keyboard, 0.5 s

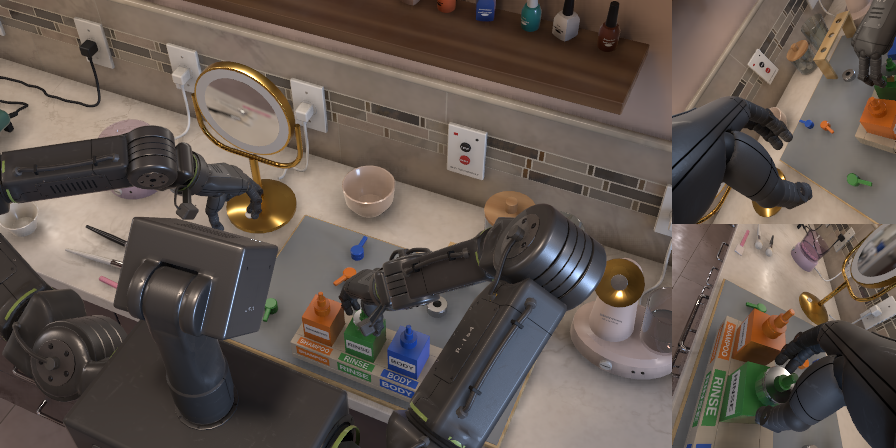R -30 1200 865, 0 100 0, -62 0 78, 44, tips 13 11 105, 20 68 106, 5 68 106, -8 34 55, -18 33 50. L -219 1062 962, 0 100 0, -84 0 -54, 44, tips 13 -11 105, 20 -67 106, 5 -67 105, -8 -34 56, -18 -33 49. Base. Camera 2192, -5 75 66, 100 6 0

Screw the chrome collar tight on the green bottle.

R> q12
